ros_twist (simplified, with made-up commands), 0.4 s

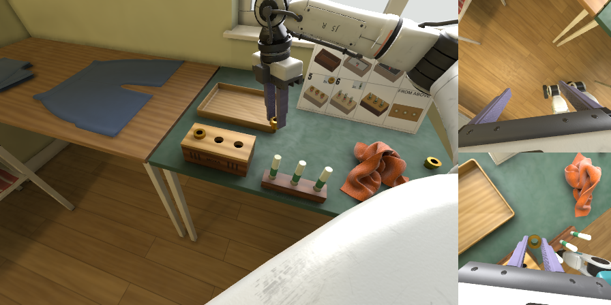R 453 -371 943, -15 -12 -98, -99 7 14, 35. L 400 300 1014, 0 0 -100, 0 -100 0, 128. Base. Head -30 48. Camera 138 -39 1292, 58 -34 -74, -50 -87 0

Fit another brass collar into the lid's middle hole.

right_twist: {linear: {x: 0.097, y: 0.207, z: -0.020}, angular: {x: 0.00, y: 0.06, z: 0.00}}
right_gripper: {position: 0.025}
left_twist: {linear: {x: 0.000, y: 0.000, z: 0.000}, angular: {x: 0.00, y: 0.00, z: 0.00}}
left_gripper: {position: 0.128}
cmd_vel: {linear: {x: 0.000, y: 0.000}, angular: {z: 0.000}}
head: {pan: 0.00, tilt: 0.00}
